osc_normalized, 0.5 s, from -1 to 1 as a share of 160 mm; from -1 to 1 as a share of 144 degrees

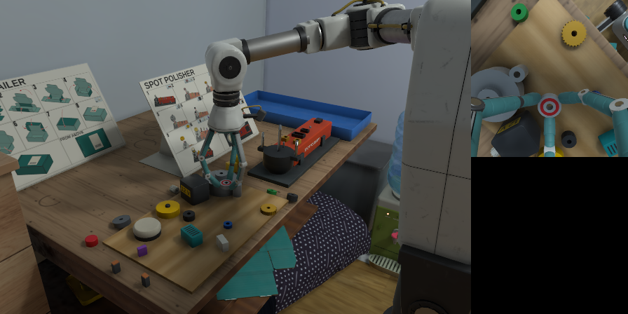R 501 -191 826, 0 0 -100, -28 96 0, 27, tips 0 -19 199, 17 10 199, -18 10 199. Base. Camera -3 468 1297, 53 -73 -44, -81 -59 0

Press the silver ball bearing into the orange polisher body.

[-0.022, -0.657, 0.321, 0.001, 0.002, 0.113, 0.87, 0.000, 0.012, -0.003, -0.020, -0.014, -0.007, 0.019, -0.007, -0.006, 0.000, 0.000, 0.000]
